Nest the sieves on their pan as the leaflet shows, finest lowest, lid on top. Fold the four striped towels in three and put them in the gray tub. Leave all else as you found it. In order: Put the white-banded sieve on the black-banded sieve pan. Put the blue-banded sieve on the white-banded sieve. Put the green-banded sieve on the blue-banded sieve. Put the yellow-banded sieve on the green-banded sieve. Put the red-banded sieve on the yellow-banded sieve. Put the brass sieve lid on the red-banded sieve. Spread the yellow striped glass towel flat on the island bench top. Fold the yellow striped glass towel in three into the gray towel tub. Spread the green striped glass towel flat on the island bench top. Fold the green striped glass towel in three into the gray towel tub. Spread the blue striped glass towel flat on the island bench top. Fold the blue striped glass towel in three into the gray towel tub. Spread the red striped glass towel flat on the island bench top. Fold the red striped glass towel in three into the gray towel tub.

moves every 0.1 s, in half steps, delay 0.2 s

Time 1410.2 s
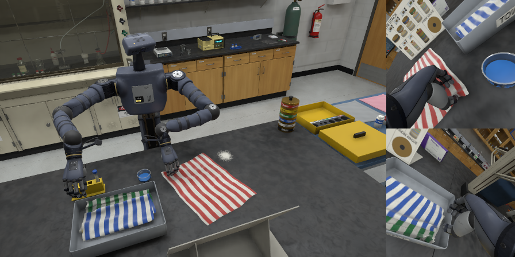C532 R379682435502599490521490403029t515525624i521569626m504569625r488569622l472571609e326642529 L457716500500600500466500594028t515475624i521431626m504433625r487435621l472429610e518666565

hold
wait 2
R510500507t500492500i500508500m500508500r500508500l500508500 L504486500t500508500i500492500m500492500r500492500l500492500
R521500516500498500500t500488500i500512500m500512500r500512500l501511500 L510472501t500510500i500490500m500490500r500490500l500491500
R542500527500496500500t500490500i500510500 L520456503500498500500l500492500
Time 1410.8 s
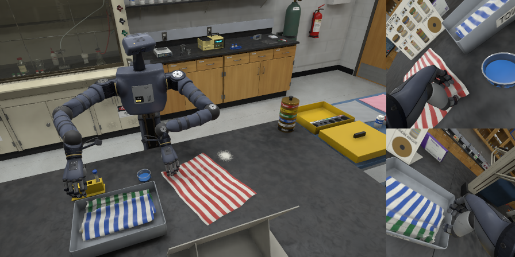C532 R379682435502599490521490403029t515525624i521569626m504569625r488569622l472571609e326642529 L457716500500600500466500594032t515477624i521430626m504430626r488429622l472427609e518666565

R561500537502494500500l500505500 L532450506l500496500
R575502544502490502500r500502500 L543458509500498500500e535472521
R579506544502488502500t500499500 L551474512500496500500i500499500e536476527
R581506544502486500500 L553484516500494500500
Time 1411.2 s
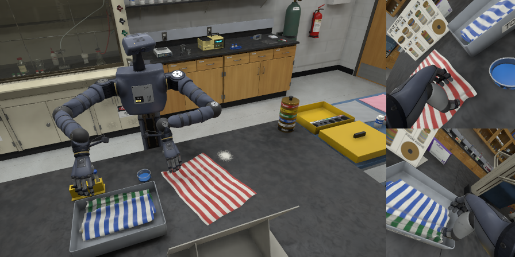C532 R385682439503600490523490403050t515514625i521580626m504580625r488580622l473581609e327642529 L460709500500600500465500594050t515486624i521421626m504420626r488420622l472418609e522662566

R581506544504486500500 L553488516
R579506542504486500500 L555492516500496500500
R581506542502486500500 L555492514500496500500
R581508544502486500500 L555492514500496500500
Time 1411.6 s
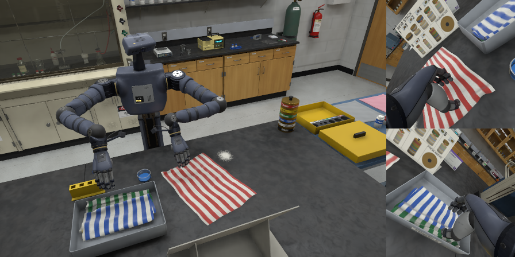C532 R403683449502600492533492406052t515513625i521580626m504581625r488581622l472583609e333642527 L471704503500600500462500593052t515487624i521420626m504420626r488420622l472417609e530658573

R579510544502486500500 L555492516500496500500
R577512542502486502500 L553494516500494500500
R577518540502486502500 L553498516e525484538
R577524540504488500500 L553502516502496500500
